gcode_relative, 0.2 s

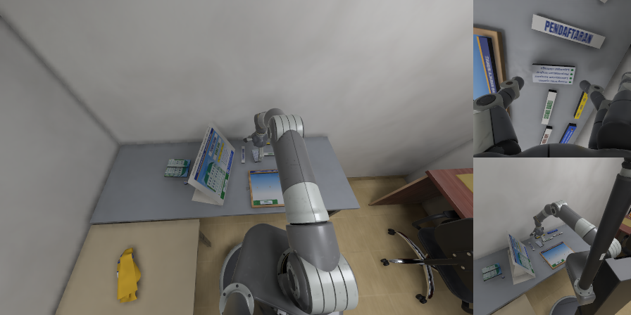R 692 273 64, -1 0 -100, 87 49 -1, 110, tips 0 -67 176, 30 125 157, 0 66 179, -30 125 157. Base. Camera 7 181 989, 53 19 -83, 33 -94 0

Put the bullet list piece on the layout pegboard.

G91 G1 X1.2 Y0.4 Z-0.6 A0.1 B-0.1 C-0.7 S110.5
